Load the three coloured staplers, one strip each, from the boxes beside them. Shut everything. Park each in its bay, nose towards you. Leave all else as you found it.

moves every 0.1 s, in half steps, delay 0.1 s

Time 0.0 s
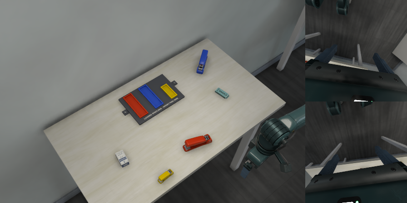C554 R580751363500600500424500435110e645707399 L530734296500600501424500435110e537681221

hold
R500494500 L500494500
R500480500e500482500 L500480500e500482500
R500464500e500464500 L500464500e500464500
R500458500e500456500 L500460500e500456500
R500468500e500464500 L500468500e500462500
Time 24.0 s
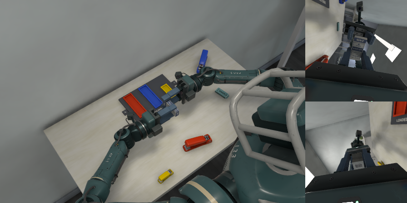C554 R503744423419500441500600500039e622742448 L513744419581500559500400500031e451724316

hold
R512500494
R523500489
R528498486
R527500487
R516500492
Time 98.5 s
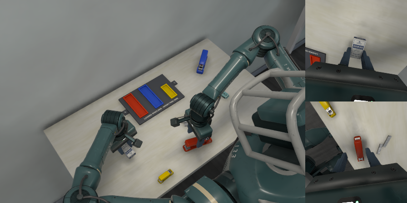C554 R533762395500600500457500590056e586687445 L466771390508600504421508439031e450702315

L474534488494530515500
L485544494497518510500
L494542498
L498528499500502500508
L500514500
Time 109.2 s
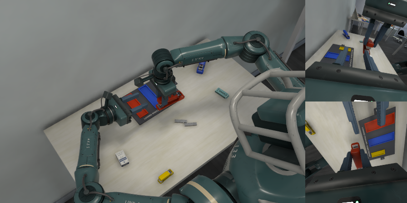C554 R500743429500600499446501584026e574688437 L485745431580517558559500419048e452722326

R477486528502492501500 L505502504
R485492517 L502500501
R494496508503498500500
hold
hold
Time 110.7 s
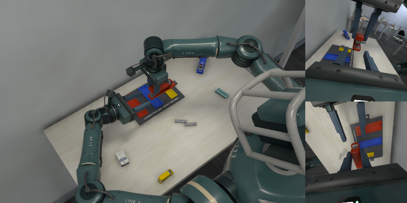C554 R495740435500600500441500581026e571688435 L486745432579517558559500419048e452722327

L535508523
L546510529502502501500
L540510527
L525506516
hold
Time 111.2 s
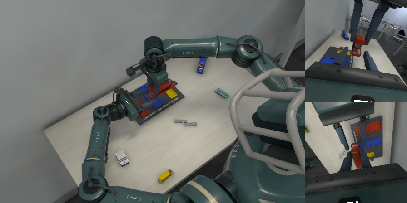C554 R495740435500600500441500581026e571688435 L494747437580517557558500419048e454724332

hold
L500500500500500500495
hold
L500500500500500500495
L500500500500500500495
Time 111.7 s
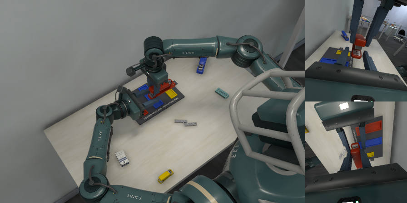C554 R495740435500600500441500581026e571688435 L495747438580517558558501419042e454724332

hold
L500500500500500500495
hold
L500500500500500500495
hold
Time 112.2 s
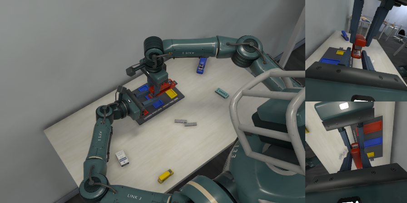C554 R495740435500600500441500581026e571688435 L495747438580517558558501419029e454724332

L500500500500500500495
hold
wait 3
R504482501495498506509
R509464504492498511500
R514458508491500513500 L500500500500500500500
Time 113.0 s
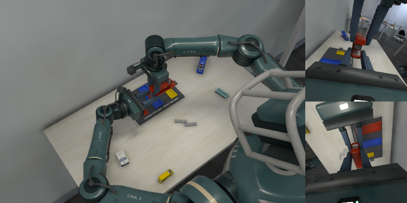C554 R496737435495600498441499581027e574687437 L495747438580517558559501419028e454724332

R514466508493500510509
R514474508494500508500
R517476510494498508500
R519478511493498510500
R519480511493500510500
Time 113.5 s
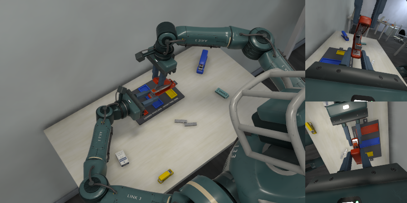C554 R500729438486599491441499581027e582686442 L495747438580517558559501419028e454724332

R518482513493500510500
R519484514494500508500
R523486517494498508500
R524488515494498508500e538498516
R525490516493500510500
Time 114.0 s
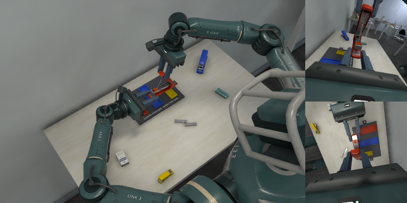C554 R505725442478596485441499581027e591686447 L495747438580518558559501419028e454724332

R525492516493500510500
R526496519493500510500
R524498518494498508500
R526500519494498508500
R526502519493500510500
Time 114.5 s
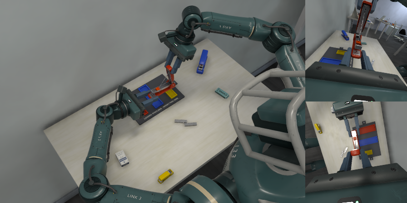C554 R511724446469593479441499581027e602688451 L495747438580518558559501419028e454724332

R527506520493500510500 L500498500
R526508519493500510500
R526512519493500510500
R524512518493498510500
R523516517493498510500
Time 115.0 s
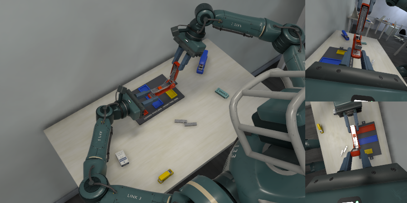C554 R518725451461588472441499581027e612694454 L495748438579518558559501419028e454724332

R521518515494500508500
R519520514494500508500
R518520513493500510500
R516522512493500510500
R515524511494500508500
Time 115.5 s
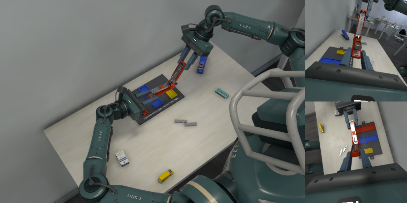C554 R523730455453582467442499581027e621700455 L495748438579518558559501419028e454724332

R513526509494498508500
R511526508494500508500
R511528508494500508500
R510530507493500510500
R508538506492500511500
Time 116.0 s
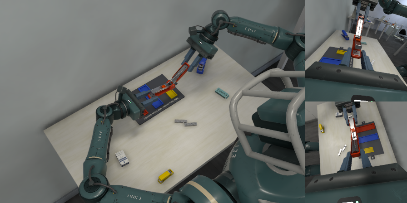C554 R527736458447576462442499581027e627706455 L494747438579518558559501419028e454724332

R506542505492498511500
R502530501494498508500
hold
hold
R495502496500500500500
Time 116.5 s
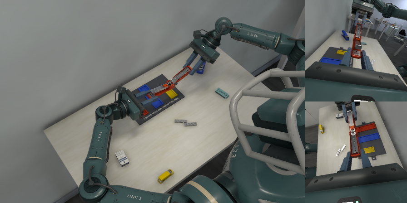C554 R528741459443571459442499581027e630711455 L494747438579518558559500419028e454724332

hold
hold
R496502495500500500511
hold
R498500499
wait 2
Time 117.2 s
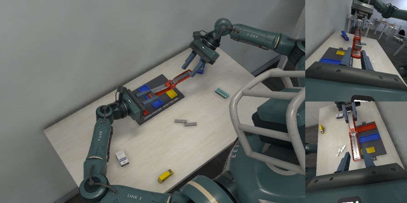C554 R528742458443571459442499581038e630711455 L495747438580517558558501419028e454724332

hold
R510484507511500485500
R522470511521502468500
R532466496526510457500e486432499
R541478475524522453500e496432495
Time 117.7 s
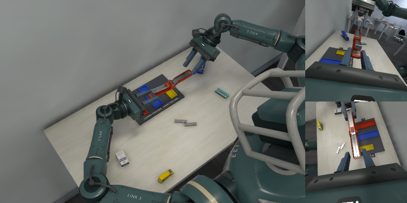C554 R531738459453582467442500582038e628703455 L495747438580517558559501419028e454724332

R547488453519534454500
R547498435515540456500
R549502427514544461500
R547508423514544461497
R538530421512540464500
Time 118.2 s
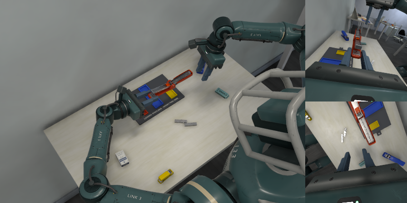C554 R543736445483598493473502596037e627690453 L495747438580517558558501419028e454724332

R523558425510534470497e454484499
R502586437506520482500e450506503
R483604453500508493497e452528507
R474614458e450544508
R473610463499500502497e449548505 Le499494502
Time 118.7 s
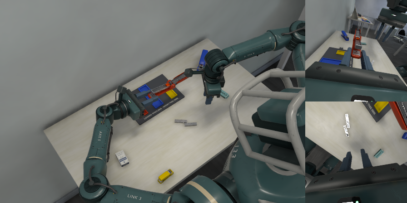C554 R545756429501600500492500600029e614693454 L495747438580518558559501419028e454724332

R478588469
R485562477
R491538486
R495522494
R497508498
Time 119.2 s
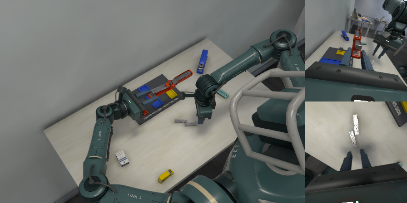C554 R541774422500600500492500600026e607700454 L495747438580517558559501419028e454723332

hold
hold
hold
hold
R487514501500498500497
R477526501500498500496
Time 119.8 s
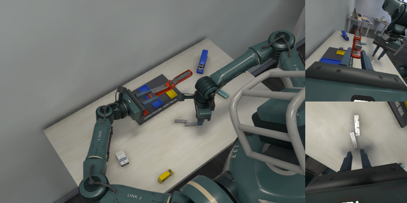C554 R540775422499600500492500600023e606701454 L495747438580517558559501419028e454723332

R480532500
R490526500500498500500
R497516500
hold
hold
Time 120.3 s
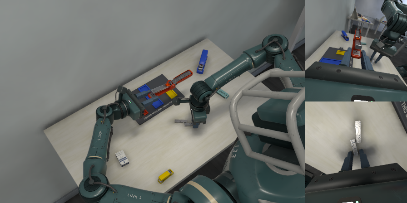C554 R537781422500600500490500600022e602704454 L495747438580517558559501419028e454723332

R500498500500500500497
R500498500500500500496
hold
R500500500500500500497
hold
R500500500500500500497
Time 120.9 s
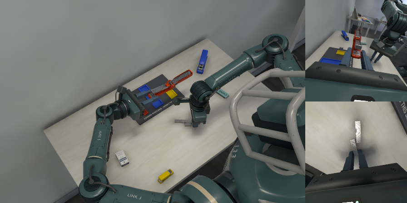C554 R537780422500600500490500600015e602704454 L495747438580517558559501419028e454723332

hold
hold
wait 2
R500470500
R500438500
R498408499
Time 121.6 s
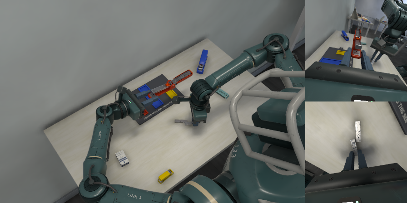C554 R537774422500600500490500600012e603701454 L495747438580517558559501419028e454723332

R501394498e512442494
R500386500
R496386502500498500500
R482394514499490502500
R464406528499480502500
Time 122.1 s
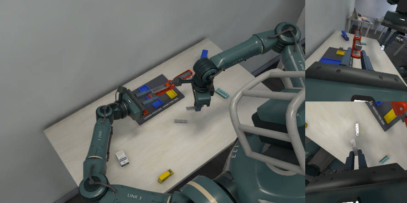C554 R535746423499600500488500599012e606688452 L495747438580517558559501419028e454724332

R447432543498472503500
R438460551499466504500
R433484555498464506500
R433496555498462506500
R433502555500462507500
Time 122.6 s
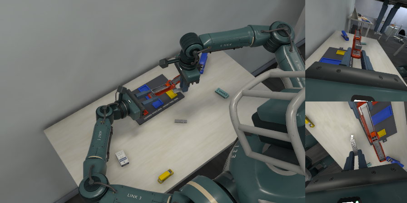C554 R519736436495600497459501591012e596688449 L495747438580518558559501419028e454724332

R438504551500466507500
R453510537501476506500
R473518523500486503500
R487516511500492503500
R494510505
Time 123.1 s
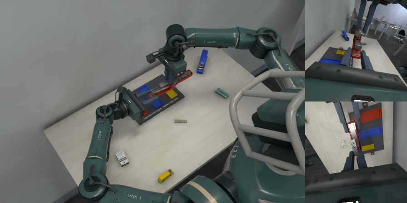C554 R509738444493600495442500581012e588691447 L495747438580517558559501419028e454724332

hold
hold
hold
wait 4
R489502492501500498500
R476504485
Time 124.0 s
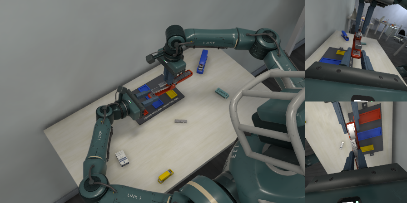C554 R508739444492600495442499581012e587692447 L495747438580518558559501419028e454724332

R473508483
R481508489
hold
R497500498
hold
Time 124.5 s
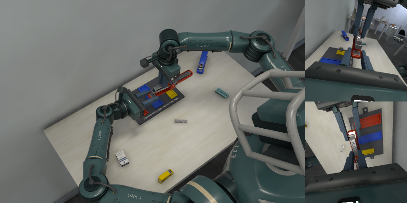C554 R504740441493600495442500581012e583692445 L495747438580517558559501419028e454724332

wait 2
R501502498
R501504498
hold
R500504500
R501504498
R501504498
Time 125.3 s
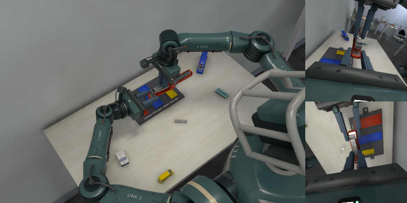C554 R504741441493600495442499581012e583693445 L495747438580517558559501419028e454724332

R500502500
R499502502
R499502502
R500502500
R500504497
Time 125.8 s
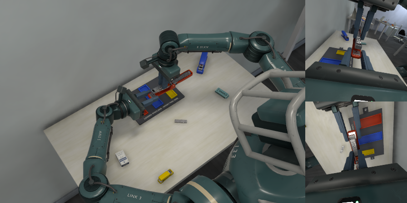C554 R504742441493600495442500581012e583693445 L495747438580517558559501419028e454724332

hold
R500502500
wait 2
R500502500
hold
R500502500
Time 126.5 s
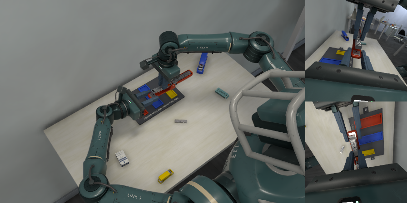C554 R504743441493600495442500581012e583693445 L495747438580517558559501419028e454724332

hold
hold
R500502500
R498504499
hold
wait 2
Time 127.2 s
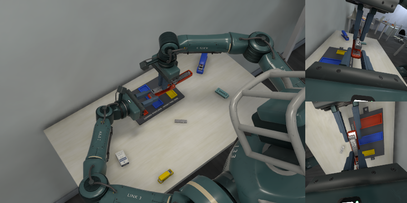C554 R504743441493600495442499581012e583694445 L495748438580518558559501419028e454723332

R500500500500500500506
hold
hold
hold
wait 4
R509482504498500503522
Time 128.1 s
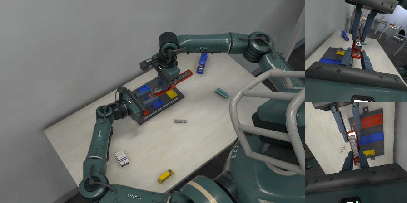C554 R503743441493600495442500581018e583694445 L495747438580517558559501419028e454724332

R519470511493500510500e538486516
R537478527485500521500
R555496540478500531500
R565508547474500536500
R567508547473500537500
